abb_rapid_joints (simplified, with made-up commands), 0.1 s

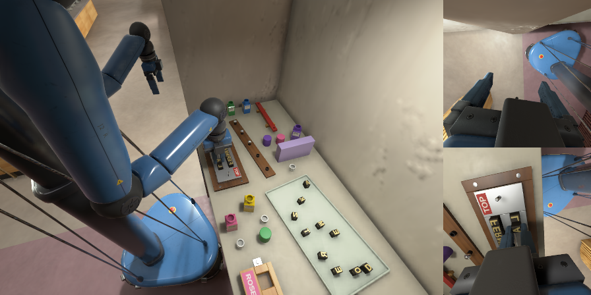R joints -18 -17 114 0 -97 129, 316 -136 49, 0 0 -100, -94 34 0, 17. L joints 27 -15 130 0 -113 -62, 300 329 143, 1 1 -100, -56 -83 -1, 94. Torso joints 845. Base. Camera 91 -536 629, 34 57 -75, 82 -57 -6
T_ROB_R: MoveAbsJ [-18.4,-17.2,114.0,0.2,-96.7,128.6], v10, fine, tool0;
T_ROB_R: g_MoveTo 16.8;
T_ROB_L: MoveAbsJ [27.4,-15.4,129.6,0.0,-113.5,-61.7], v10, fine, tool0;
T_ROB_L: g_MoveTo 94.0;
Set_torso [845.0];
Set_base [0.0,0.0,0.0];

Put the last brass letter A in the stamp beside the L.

T_ROB_R: MoveAbsJ [-18.0,-17.3,113.5,0.2,-96.1,128.2], v30, fine, tool0;
T_ROB_R: g_MoveTo 0.0;
Set_base [-0.1,0.0,0.0];
